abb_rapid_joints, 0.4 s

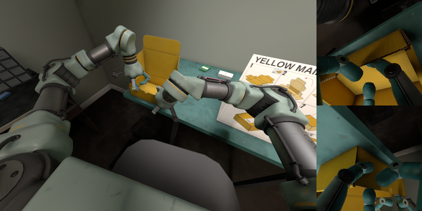R joints 84 7 -81 117 -156 108 152, 446 116 45, 42 32 -85, -23 94 25, 9, tips 0 0 147, 16 10 109, -16 10 108. L joints 83 47 -67 96 -132 131 77, 498 258 59, -7 -15 -99, 24 96 -17, 9, tips 0 0 147, 16 -10 108, -16 -9 108. Torso joints 247. Base. Head 17 49. Camera 101 25 440, 63 19 -76, 30 -96 0
T_ROB_R: MoveAbsJ [84.3,6.8,-81.1,116.6,-156.3,108.0,152.4], vmax, fine, tool0;
T_ROB_R: g_MoveTo 9.4;
T_ROB_R: Set_thumb [0.0,0.2,146.7];
T_ROB_R: Set_index [16.1,9.9,108.6];
T_ROB_R: Set_middle [-16.4,9.5,108.0];
T_ROB_L: MoveAbsJ [83.1,47.2,-67.4,95.6,-131.6,131.0,77.5], vmax, fine, tool0;
T_ROB_L: g_MoveTo 9.1;
T_ROB_L: Set_thumb [0.0,0.0,146.8];
T_ROB_L: Set_index [16.3,-9.6,108.0];
T_ROB_L: Set_middle [-16.1,-9.4,108.3];
Set_torso [247.0];
Set_base [0.0,0.0,0.0];
Set_head [17.2,48.8];

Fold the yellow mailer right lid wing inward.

T_ROB_R: MoveAbsJ [82.7,12.5,-78.7,116.8,-150.6,101.8,142.8], vmax, fine, tool0;
T_ROB_R: g_MoveTo 9.6;
T_ROB_R: Set_thumb [0.0,-0.4,146.6];
T_ROB_R: Set_index [15.4,10.3,109.1];
T_ROB_R: Set_middle [-15.9,9.2,107.7];
T_ROB_L: MoveAbsJ [81.1,46.2,-64.5,98.5,-133.0,131.4,87.8], vmax, fine, tool0;
T_ROB_L: g_MoveTo 9.6;
T_ROB_L: Set_thumb [0.0,0.4,146.3];
T_ROB_L: Set_index [16.4,-9.7,107.9];
T_ROB_L: Set_middle [-17.0,-10.1,108.9];
Set_base [-0.1,0.0,0.0];
